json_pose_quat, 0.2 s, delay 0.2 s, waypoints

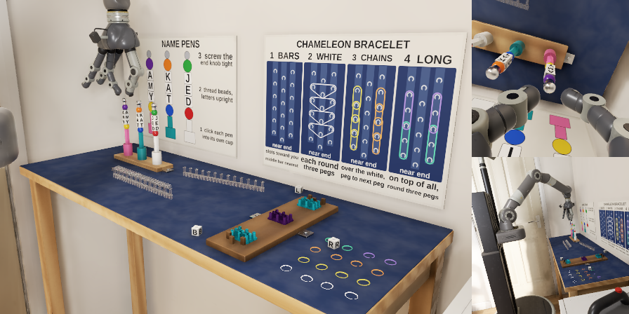R 647 269 210, 0 0 -100, -8 100 0, 22, tips 0 -23 176, 30 119 162, 0 22 178, -30 125 157. Base. Camera -156 -706 336, 78 57 -26, 59 -81 0
{"arm": {"position": [0.647, 0.269, 0.210], "rotation": [0.001, -0.042, 0.999, -0.001], "gripper": 0.022, "thumb": [0.000, -0.023, 0.176], "index": [0.030, 0.119, 0.162], "middle": [0.000, 0.022, 0.178], "ring": [-0.030, 0.125, 0.157]}, "base": [0.000, 0.000, 0.000]}

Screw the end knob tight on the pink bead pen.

{"arm": {"position": [0.647, 0.269, 0.203], "rotation": [0.001, -0.398, 0.917, -0.001], "index": [0.030, 0.125, 0.157], "ring": [-0.030, 0.124, 0.158]}, "base": [0.000, 0.000, -0.001]}
